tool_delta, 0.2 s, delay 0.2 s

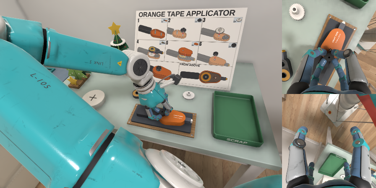R 324 313 101, 0 100 0, -82 0 58, 126, tips 0 -73 123, 72 0 123, 0 72 123, -72 0 123. L 22 415 347, 33 94 3, 74 -24 -62, 22, tips 0 17 123, 17 0 123, 0 -18 123, -18 0 122. Camera 465, -8 68 73, 99 12 0

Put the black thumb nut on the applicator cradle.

L499496485501499501484t500491496i487500494m500512494r512500495
